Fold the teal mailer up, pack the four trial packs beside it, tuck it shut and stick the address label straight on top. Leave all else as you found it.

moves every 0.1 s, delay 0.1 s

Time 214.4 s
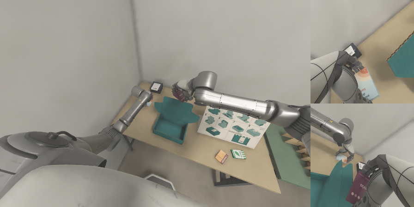C550 R542619366511598517436493577080t511503634i525599636m506600635r489600631e624571286 L487676403500600500458500409080t511497634i525401636m507400635r489400631e441635301

R499499497t498512500 Lt498487500
R491498482500502501500t498512500 Lt498487500
R481499463500503503500t498512500 Lt498487500
R474502453499505504500t498512500 Lt498487500
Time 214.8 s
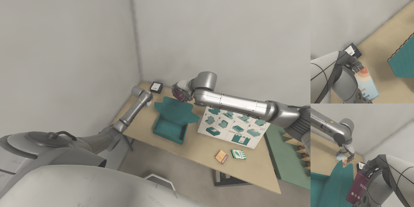C550 R538619359509598517438492578080t511503634i525599636m506600635r489600631e624574284 L487676403500600500458500409080t511497634i525401636m507400635r489400631e440635301

R473506453499508504500t498512500 Lt498487500i499507500
R477516467498512503500t498512500 Lt498487500
R482526483498516503500t498512500 Lt498487500m501504500
R487532495498518503500t498512500e477533501 Lt498487500
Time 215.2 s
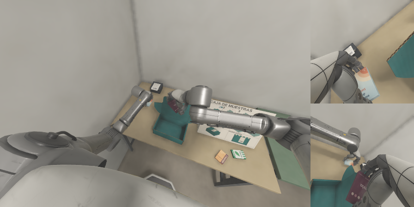C550 R529623346507599515450491586080t511503634i525599636m506600635r489600631e619588283 L487675403500600500458500409080t511497634i525401635m507400635r489400631e441635302

R490534499498519503500t498512500 Lt498487500
R491534501498519503500t497512500 Lt498487500
R491533500498519503500t497513500 Lt498487500
R491533500498519503500t497513500 Lt498487500
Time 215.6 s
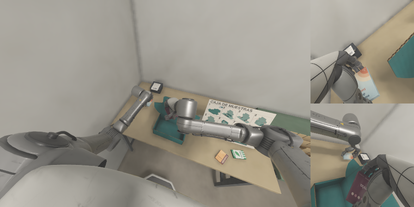C550 R524638345505599510476492597080t511503634i525599636m506600635r489600631e608602282 L487676403500600500458500409080t511497634i525401635m507400635r489400631e441635301

R492534501498519503500t497512500e474527495 Lt498487500
R493536503498518503500t497512500e474524495 Lt498487500
R494538504498518502500t497512500e473524494 Lt498487500
R496542507498519502500t497513500e471524493 Lt498487500
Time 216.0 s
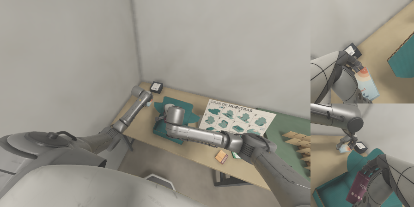C550 R521653347502600505504495600080t511503634i525599636m506600635r489600631e597613279 L487676403500600500458500409080t511497634i525401635m507400635r489400631e441635301

R498546510499519502500t497513500e470522493 Lt498487500
R500549511499518501500t497512500e470519493 Lt498487500
R500552510498516501500t497512500e470517493 Lt498487500m500504500
R501553507499512501500t497512500e473515493 Lt498487500
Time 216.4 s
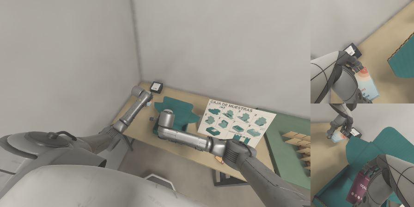C550 R520673351501600501531499595080t511503634i525599636m506600635r489600631e584621276 L487675403500600500458500409080t511497634i525401635m507400635r489400631e441635301

R501554504500507501500t497513500e478513492 Lt498487500
R502550501t497513500e482510493 Lt498487500
R502544499t497512500e485508494 Lt498487500
R501533499t497512500e488506495 Lt498487500
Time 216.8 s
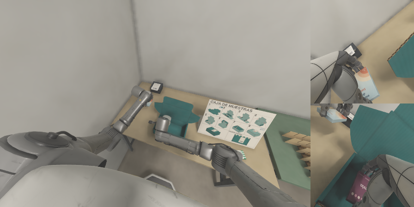C550 R520695353500600499539501592080t511503634i525599636m506600635r489600631e576626273 L487676403500600500458500409080t511497634i525401635m507400635r489400631e441635301

R501523498t498511500i500495500m500497499e491505497 Lt498487500
R501511499t499504500i500498500m500499500r500499500 Lt498487500
R501504499t500499500i500501500m500501500r500501500 Lt498487500
R501500499 Lt498487500
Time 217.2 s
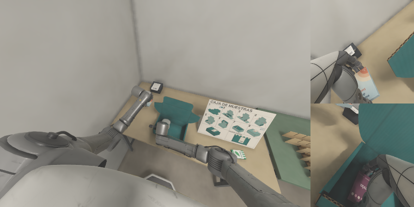C550 R520704353500600500539500592082t511502634i525600636m507600635r489600631e574627272 L487676403500600500458500409080t511497634i525401635m507400635r489400631e441635301

Ri500501500m500501500r500501500 Lt498487500
Rt500499500i500501500m500501500r500501500 Lt498487500
Rt500498500i500502500m500503500r500503500 Lt498487500
Rt499494500i500505500m500505500r500505500 Lt498487500
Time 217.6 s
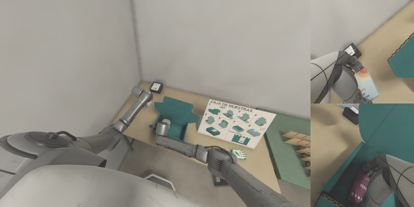C550 R520704353500600500539500592086t510500634i526601636m507602635r489602631e574627272 L487676403500600500458500409080t511497634i525401635m507400635r489400631e441635301

Rt499496500m500504500 Lt497487500
Lt497487500i500507501m499504500
Ri499500500 Lt497487500
Lt497487500
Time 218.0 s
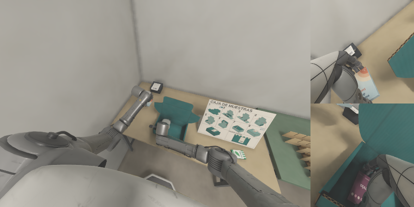C550 R520704353500600500539500592094t510496634i525606636m507606635r489606631e574627272 L487676403500600500458500409080t511497634i525401636m507400635r489400631e441635301

Lt497487500
Lt497487500
Lt497487500
R501494499 Lt497487500m500504500
R501487499 L500499497t497487500
R500472499 L493499482500499500500t497487500
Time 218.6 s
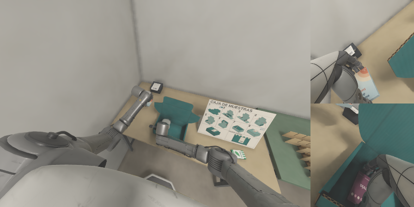C550 R520702353500600500539500592094t510496634i525606636m507606635r489606631e575627272 L487676403500600500458500409080t511497634i525401636m507400635r489400631e441635301

R500455498e514491508 L484499462500498500500t497487500
R506448494500501500500e521489507 L480499449501498500500t497487500
R514452490500502499500e524491503 L482499448501498500500t497487500
R513469491 L489500464t497487500
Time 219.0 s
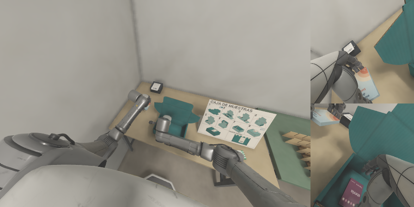C550 R522685351500600501540500592094t510496634i525605636m507606635r489606631e584624273 L481676388500600501460501408080t511497634i525401636m507400635r489400631e434642284

R507487496 L497500484t497487500
R502498500499500500500 Lt497487500
L500501500t497487500
L499500499499500500500t497487500
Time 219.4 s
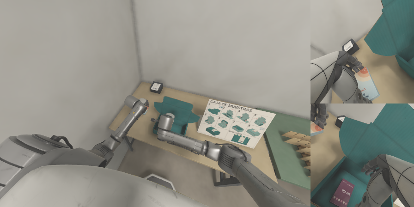C550 R524679350500600500541500591094t510496634i525605636m507606635r489606631e585623274 L479676382500600501461501408080t511497634i525401636m507400635r489400631e432643281

L500498498t497487500
R500498497 Lt497487500
R500498497 Lt497487500
Lt497487500
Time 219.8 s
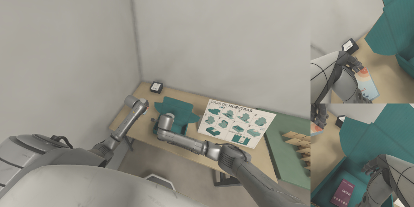C550 R524679350500600500541500591094t510496634i525605636m507606635r489606631e586623274 L479676382500600500461500408080t511497634i525401636m507400635r489400631e432643281

R501499499 Lt497487500m501504500
L500499499t497487500
Lt497487500
R508499494500501500500t501503500i500498500m500497500r500497500 L500499490t497487500
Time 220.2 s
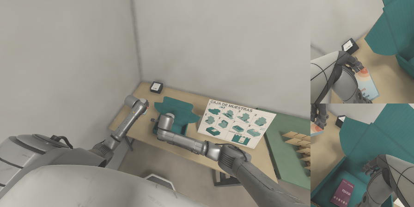C550 R524679350500600500541500591094t510496634i525605636m507606635r489606631e586623273 L479676382500600500461500408080t511497634i525401636m507400635r489400631e432643281

R525497483500503500500t501505500i500495500m500495500r500495500 L499500470t497487500
R541496473500505500500t501505500m500495500r500495500e536503476 L504501453t497487500
R548496468500505500500t501504500i500496500m500495500r500496500e541501472 L517501451t497487500e501507465
R549497468500505500500t500505500i500499500m500499500e540499470 L532501458t497487500e502504479
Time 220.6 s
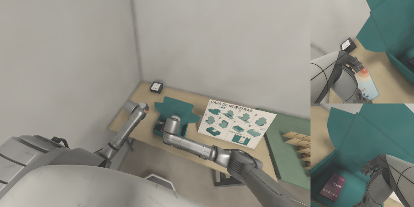C550 R539678341500600500546500589083t511502634i525600636m507600635r489601631e598625265 L481676367500600501461501408080t511497634i525401636m508400635r489400631e432646268

R549498470500505500500t500501500m500499500e538497468 L543503469t497487500e503501496
R548500473500504500500i500499500m500499500e537494467 L549504477t497487500e507500507
R549501475t500499500e538490467 L552503482t497487500e512499514
R550501476e538486467 L552502484t497487500e514498520
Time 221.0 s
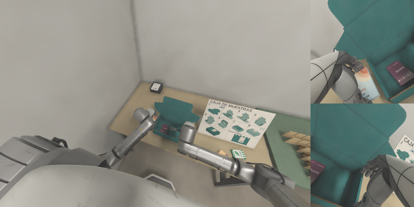C550 R559678329500600501550500587080t511503634i525599636m507599635r489600631e615622250 L501678356500600500461500408080t511497634i525401636m508400635r489400631e434646268

R551500477e538482468 L553502487t497487500e517498524
R551501478e536480467 L549509491500500500500t497487500m499504500e517497525
R552502479499499500500e534477467 L537524494t497487500e510495524
R551502480499498500500e531475467 L523536497t497487500e504496514
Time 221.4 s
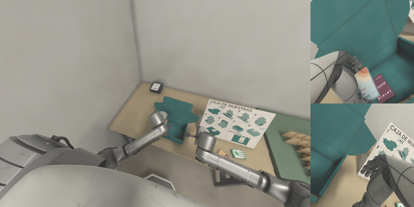C550 R580679320500600500550500587080t511503634i525599636m507599635r489600631e630614236 L520683352499600500461500408080t511497634i525401636m507400635r489400631e440645278

R550501480e529473467 L509540498t497487500e503499503
R550501479500499500500e526472468 L501536498t497487500e503501497
R550501479e523471469 L497528499t497487500
R551501479501499499500e520471470 L497518500t498492500i499504500m500502500r500501500
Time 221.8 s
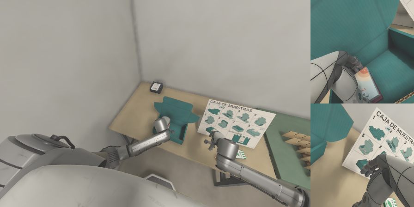C550 R602679312500600500548500588080t511503634i525599636m507599635r489600631e641602222 L523698352499600500461500408080t511497634i525401636m507400635r489400631e441645278

R551502479500498499500e518470472 L498508500t500499500i500501500m500501500r500501500
R551502480500498500500e515471474 Lt500501500i500499500m500499500r500499500
R551504482500498500500e512474477
R550507485500497500500e508479482 Lt500500501i500499500m500498500r500498500
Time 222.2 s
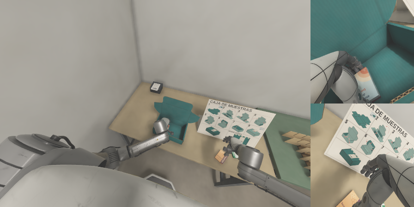C550 R625681304500600500545500589080t511503634i525599636m507599635r489600631e648590210 L523701352500600500461500408083t511499633i525400636m507399635r489399631e441645278

R550513489500495500500e505486489 Lt500501500i500499500r500498500
R551517494501494500500e503492495 L498497500t499503500i500496500m500496500r500496500
R550519496501493500500 L498492499t499505500i500495500m500496500r500496500
R543516497500494500500 L499482499t499504500
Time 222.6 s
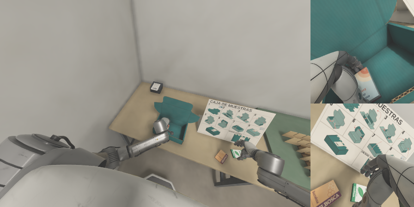C550 R646688301500600500537500593080t511503634i525599636m507599635r489600631e649585207 L523699352500600500461500408090t510502634i525396636m507396635r489396631e440645278

R523508498 L499466499i500499500r500498500
L498454500500502500500
R498498499501500499500 L495452500500506500500
L493456500500511500500t500498500i500502500m500503500r500503500e484491522
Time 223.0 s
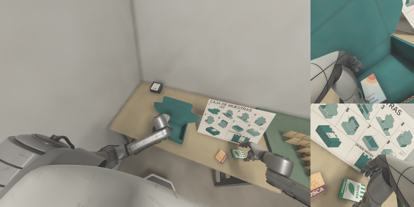C550 R652691301499600500534500594080t511503634i525599636m507599635r489600631e649586207 L522683352500600501457501410093t510504634i525394636m507394635r489394631e438644281

L491465501499515500500t501494500i500506500m500506500r500506500
L490472501499517500500t501491500i500509500m500509500r500509500
L489477500500518500500t502490500i500510500m500511500r500510500
L489478500500518500500t502491500i500504500m500505500r500505500
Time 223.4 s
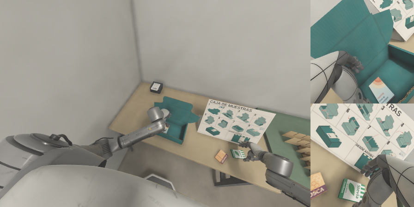C550 R653691301500600500534500594080t511503634i525599636m507599635r489600631e649586207 L519670352500600501437501422075t511495634i525404636m507404635r489403631e428639290

L489479500499518500500t501496500i500504500m500505500r500505500
L489479501499518500500t499500500i499500500m500501500r500503500
L489480501500518500500t500496500i499504500m500502500
L491483501500515499500t500498500i500502500m500502500
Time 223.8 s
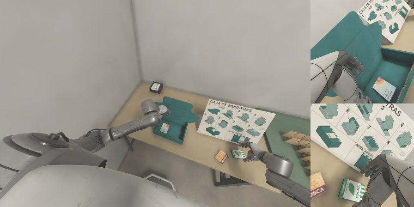C550 R653691301500600500534500594080t511503634i525599636m507599635r489600631e649586207 L515662352499600501419500441068t512491634i524407636m507408635r489408631e418632299

L495490500499508499500i500501500m500501500
Li500501500
L499499499i500501500m500501500
L499499500500500500500
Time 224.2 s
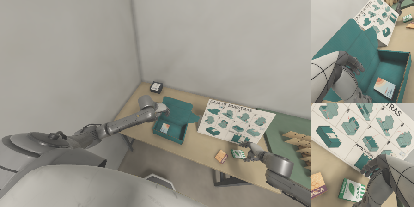C550 R653691300500600500534500594080t511503634i525599636m507599635r489600631e649586207 L514660352500600500415500447064t512489634i525409636m507409635r489408631e415629302

L498499500
hold
R498499501 L497500500
R497499501 L497500500
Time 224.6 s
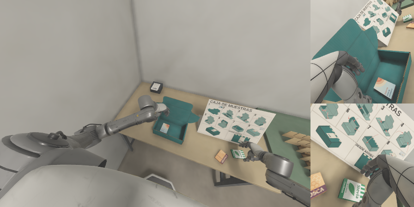C550 R653691301500600500534500594080t511503634i525599636m507599635r489600631e649586207 L513660353500600500415500447063t512489634i525409636m507410635r489408631e415629302

R498499501
hold
hold
hold
Le506505495
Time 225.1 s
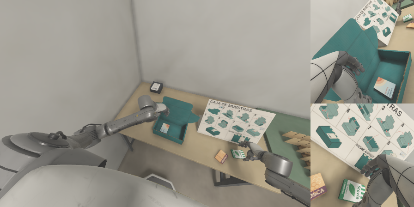C550 R652691301500600500534500594080t511503634i525599636m507599635r489600631e649587207 L513660353500600500415500447063t512489634i525409636m507410635r489408631e415629302

Le517516483
Le527523474
Le533524471
L499499499e537522471
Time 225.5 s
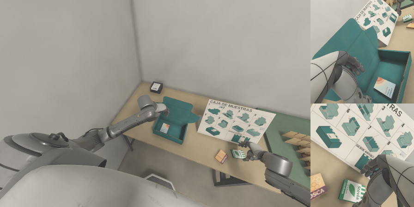C550 R652691301500600500534500594080t511503634i525599636m507599635r489600631e649587207 L513660353500600500415500447063t512489634i525409636m507410635r489408631e424637292

Le539519472
Le541516473
Le532510481
hold
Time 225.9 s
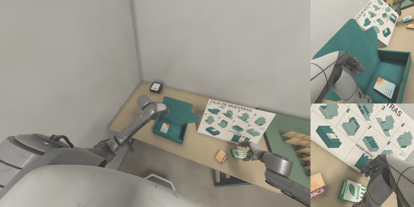C550 R652691301500600500534500594080t511503634i525599636m507599635r489600631e649587208 L513660353501600500415501447063t512489634i525409636m507410635r489408631e439644281

hold
hold
hold
Re496508496
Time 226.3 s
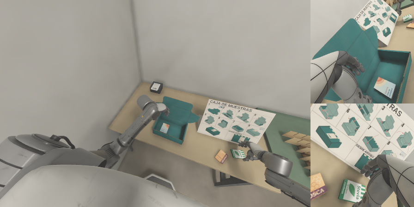C550 R652691301500600500534500594080t511503634i525599636m507599635r489600631e649587208 L513660353500600500415500447063t512489634i525409636m507410635r489408631e440644280

Re492517490
Re488524484
Re485528483
R498499499e482530484
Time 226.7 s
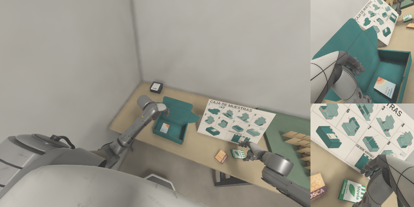C550 R652691301499600500534500594080t511503634i525599636m507599635r489600631e644595201 L513659353500600500415500447063t512489634i525409636m507410635r489408631e440644281

Re479532486
Re475535487
Re472537490
Re468538493
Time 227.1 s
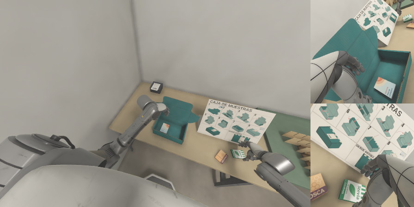C550 R652691301499600500534500594080t511503634i525599636m507599635r489600631e634609195 L513660353500600500415500447063t512489634i525409636m507410635r489408631e440644281

Re464540497
Re460541501
Re457541507
Re454540513
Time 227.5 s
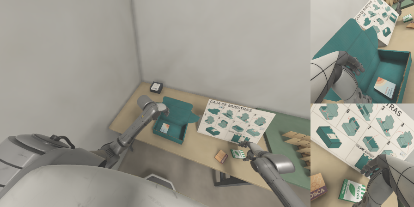C550 R652691301499600501534500594080t511503634i525599636m507599635r489600631e618625194 L513660353500600500415500447063t512489634i525409636m507410635r489408631e440644281

R499499500e451537520
Re450534527
Re450530534
Re451525540
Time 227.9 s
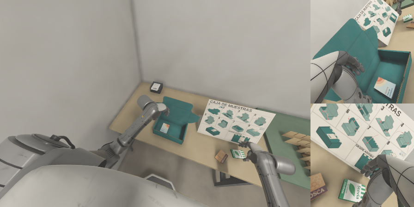C550 R653691301499600501534500594080t511503634i525599636m507599635r489600631e598640204 L513660353500600500415500447063t512489634i525409636m507410635r489408631e440644281

Re458517539
hold
hold
hold
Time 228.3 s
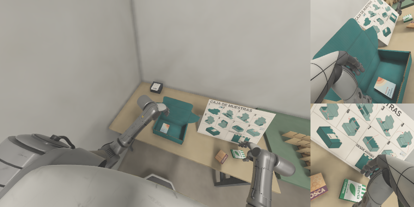C550 R653691300499600501534500594080t511503634i525599636m507599635r489600631e587644212 L513660353500600500415500447063t512489634i525409636m507410635r489408631e440644280

hold
R499507501500492499500
R499515502500485499500
R500520502500482500500e521493500
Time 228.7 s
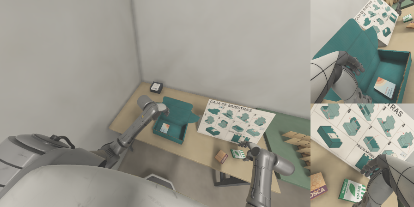C550 R653693301500600500527500596080t511503634i525599636m507599635r489600631e591643212 L513660353500600500415500447063t512489634i525409636m507410635r489408631e440644280

R500520502500484500500
R499521501500490500500
R499519499500496500500
R499511499
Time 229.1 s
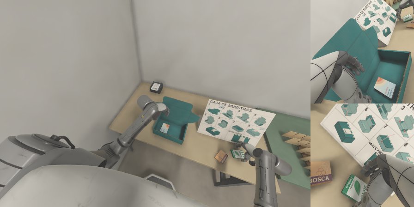C550 R652703302500600500508500600080t511503634i525599636m507599635r489600631e595641213 L513660353500600500415500447063t512489634i525409636m507410635r489408631e440644280

hold
hold
Rt500502500i500499500m500498500r500498500
Rt501506500i500495500m500495500r500495500
Rt501509500i500492500m500492500r500491500
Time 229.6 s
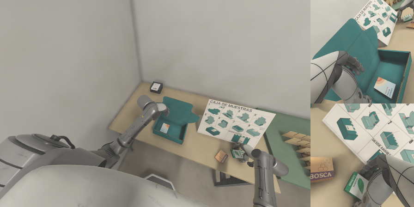C550 R653705302500600500508500600078t511504634i525598636m507598635r489599631e596641213 L513660353500600500415500447063t512489634i525409636m507410635r489408631e440644280

Rt502511500i500490500m500490500r500490500
Rt502511500i500490500m500489500r500489500
Rt502510500i500489500m500489500r500489500
Rt500501500i500499500m500500499r500495500
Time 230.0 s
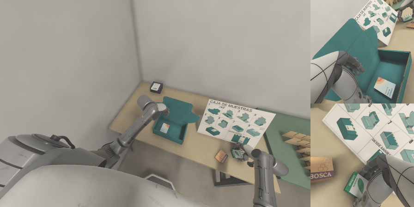C550 R653705302500600500508500600056t513515634i525587636m507586635r489586631e596641213 L513660353500600500415500447063t512489634i525409636m507410635r489408631e440644280

Rt500506500i500499500m500501500r499500500
Rt501512499i500498499m500501499r500499500
Rt501512499m500498500r500499500
Rt501512498i500493499m500495499
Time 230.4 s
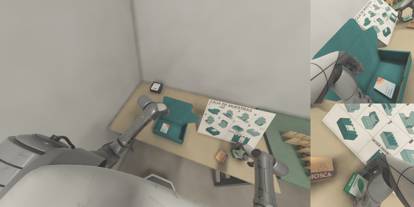C550 R653704302500600500508500600055t513516634i525587635m507587635r489585632e596641213 L513660353500600500415500447063t512489634i525409636m507410635r489408631e440644281

R499494500t500511499
R499487500t500511499
R499477499t500511499
R499471499t500512499
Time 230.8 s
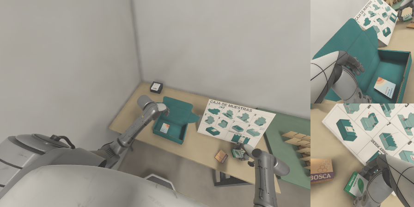C550 R652701302500600500508500600054t513516634i525586635m507586635r489585632e596641212 L513660353500600500415500447063t512489634i525409636m507410635r489408631e440644280

R499479499t500512499
Rt500512499
Rt500512499
Rt500512499
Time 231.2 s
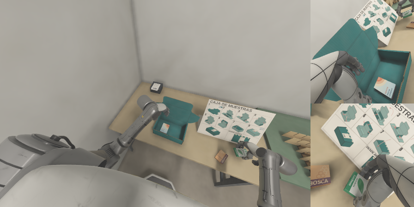C550 R652695302500600500508500600054t513516634i525586635m507586635r489585632e597640211 L513660353500600500415500447063t512489634i525409636m507410635r489408631e440644281

R496496499500499500500t500512499 L498499500500502500500
R480484497500494500500t500512499 L496497502502508499500
R463473495500488500500t500512499 L494494504503514499500
R451470496500485500500t500512498 L493493505503518499500
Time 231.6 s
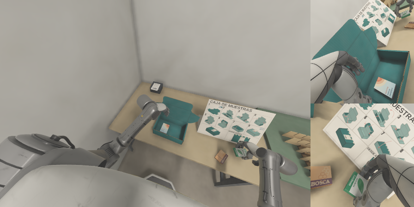C550 R647691301500600500502500600054t513516634i525586635m507586635r489585632e595641206 L512659354500600502412501453063t512489634i525409636m507410635r489408631e436643284

R447473500500484501500t500512498m500496500e492502489 L493493506503519498500
R446483508500483501500t500512498e492503499 L493493507503518498500
R445491514500482501500t500512499e493503505 L494493507503518498500
R445495516500482501500t500512498e494503509 L494493507503519499500
